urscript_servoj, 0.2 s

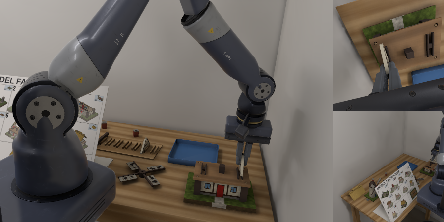R joints 55 44 88 13 45 -74, 363 -373 936, 17 3 -98, -16 99 0, 6. Torso joints 565. Base. Camera -396 -392 1305, 90 29 -32, 32 -94 6
servoj([0.9639, 0.7713, 1.5290, 0.2306, 0.7799, -1.2850])
rq_move(242)
set_torso([0.565])
set_base([0.000, 0.000, 0.0000])

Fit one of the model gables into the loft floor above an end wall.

servoj([0.9675, 0.7898, 1.5378, 0.2403, 0.7516, -1.2914])
rq_move(254)
set_base([0.000, 0.000, 0.0004])
